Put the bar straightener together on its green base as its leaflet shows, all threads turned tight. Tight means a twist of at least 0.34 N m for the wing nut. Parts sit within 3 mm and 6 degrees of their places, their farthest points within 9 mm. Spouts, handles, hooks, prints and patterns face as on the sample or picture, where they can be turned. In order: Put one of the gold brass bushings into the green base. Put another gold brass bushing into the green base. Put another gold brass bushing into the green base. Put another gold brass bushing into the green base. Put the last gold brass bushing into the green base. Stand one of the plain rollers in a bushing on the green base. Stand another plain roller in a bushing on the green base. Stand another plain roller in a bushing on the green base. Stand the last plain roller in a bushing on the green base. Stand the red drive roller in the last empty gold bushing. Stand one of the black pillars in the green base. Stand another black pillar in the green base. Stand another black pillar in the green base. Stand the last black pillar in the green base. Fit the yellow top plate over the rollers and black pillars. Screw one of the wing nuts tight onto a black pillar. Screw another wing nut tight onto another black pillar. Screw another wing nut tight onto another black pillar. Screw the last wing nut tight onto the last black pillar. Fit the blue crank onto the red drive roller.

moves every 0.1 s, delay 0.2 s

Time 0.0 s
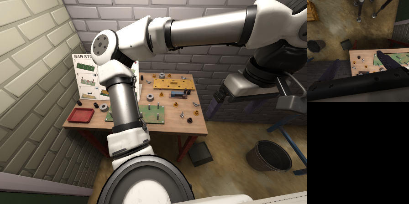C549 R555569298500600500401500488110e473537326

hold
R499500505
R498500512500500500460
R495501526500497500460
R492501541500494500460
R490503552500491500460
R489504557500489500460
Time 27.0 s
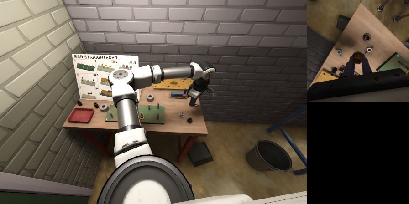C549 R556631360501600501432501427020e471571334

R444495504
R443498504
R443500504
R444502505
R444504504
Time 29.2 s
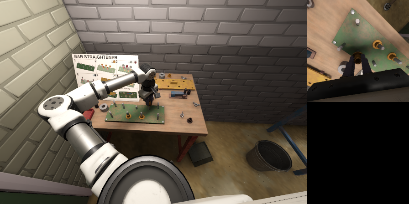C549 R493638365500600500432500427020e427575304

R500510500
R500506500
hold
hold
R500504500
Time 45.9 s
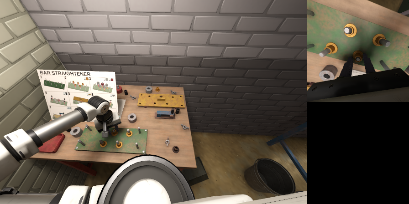C549 R445646323500600500411501455031e409560245

R525481536501502501500
R532488545501502501500
R534492547502502501500
R535495549502503501500
R534496549503503501500
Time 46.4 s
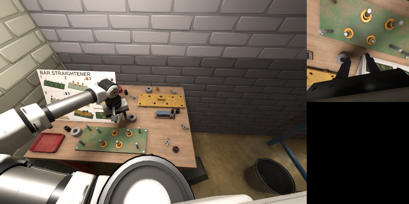C549 R456637338499600501410500457045e410556260

R534498549503503501500
R534498549503503500500
R535499549502503500500
R535500549503503501500
R535501549503503501500
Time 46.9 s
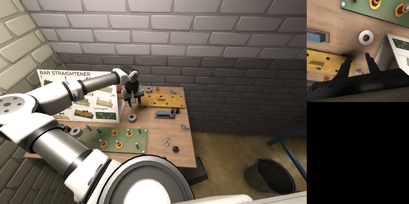C549 R476635366498600505408500462045e422559294

R534501549503503501500
R534503549503503501500
R534504549503503501500
R533506549503503501500
R532508549503503501500
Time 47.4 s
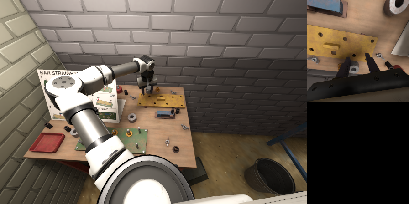C549 R492636388497600509406500466045e436562312

R530514546503503500500
R526518542
R517519529
R508516516
R501510506
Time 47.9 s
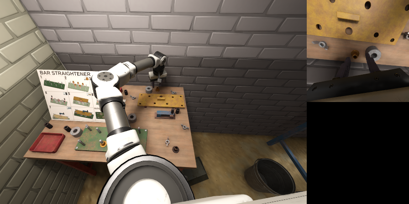C549 R507642411497599512405500470045e458569329

hold
R499501501501500501500
hold
R500500500
hold
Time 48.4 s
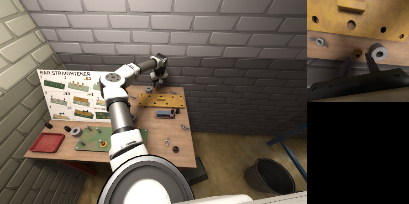C549 R508646414496599513405500470045e463573331

hold
hold
R499500499
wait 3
R501504502
R501508503
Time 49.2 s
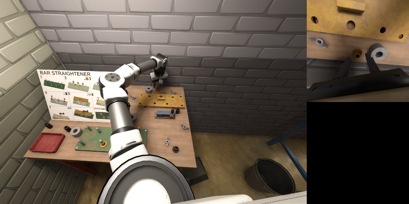C549 R508646413496599513405500470045e462572331

R501515503
R500518503
R500517503
R500512502
hold
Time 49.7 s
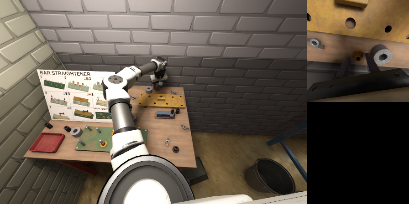C549 R508653415496599513405500470045e465576332

hold
R499500500
R499500500500501500460
R500500500500501500460
R500500500500500500460
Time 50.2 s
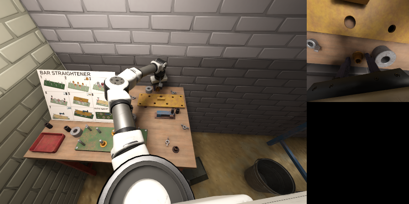C549 R508654415496599513405500470045e465577332

R500500500500500500461
hold
hold
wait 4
R500493499
R500484497
